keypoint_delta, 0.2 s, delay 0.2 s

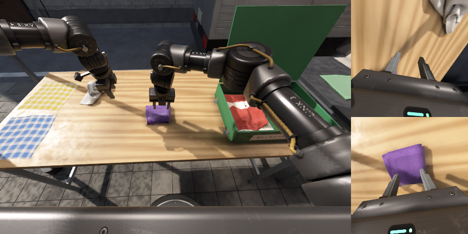R -72 492 452, -13 97 18, 99 12 9, 54. L -313 434 499, -9 96 25, -11 -26 96, 48. Base. Head 0 52. Camera 1374, 0 79 61, 100 0 0

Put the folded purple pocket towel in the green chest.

R539522515497501488506502486 L500500500 B500500500
